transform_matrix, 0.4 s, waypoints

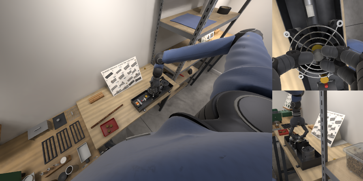R 548 -423 959, 0 -3 -100, -100 3 0, 12, tips 0 -19 159, 15 16 160, -15 15 161. Base. Head -24 55. Camera 122 -39 1723, 52 -23 -82, -41 -91 0
matrix: -0.028 -1.000 -0.002 0.548 -0.999 0.028 -0.027 -0.423 0.027 0.001 -1.000 0.959; gripper: 0.012; thumb: 0.000 -0.019 0.159; index: 0.015 0.016 0.160; middle: -0.015 0.015 0.161
base: 0.000 0.000 0.000
head: -0.417 0.957

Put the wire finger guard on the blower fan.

matrix: -0.028 -1.000 -0.001 0.548 -0.999 0.028 -0.027 -0.423 0.027 0.000 -1.000 0.956; gripper: 0.000; thumb: 0.000 -0.011 0.155; index: 0.015 0.009 0.157; middle: -0.015 0.008 0.157
